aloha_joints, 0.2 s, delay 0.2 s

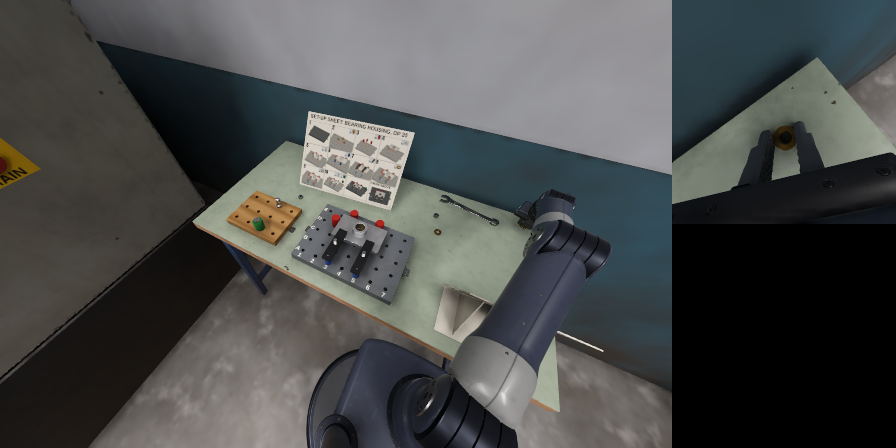R joints 15 80 26 -4 45 7, 811 -215 17, 47 -17 -87, -35 -94 0, 25. Torso joints 530. Base. Head 28 52. Camera 8 187 698, 54 28 -79, 46 -89 0
[0.266, 1.391, 0.448, -0.064, 0.782, 0.121, 0.23, 0.530, 0.000, 0.000, 0.000, 0.482, 0.914]

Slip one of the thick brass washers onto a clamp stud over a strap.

[0.250, 1.288, 0.603, -0.073, 0.733, 0.137, 0.00, 0.530, 0.000, 0.000, 0.000, 0.479, 0.914]
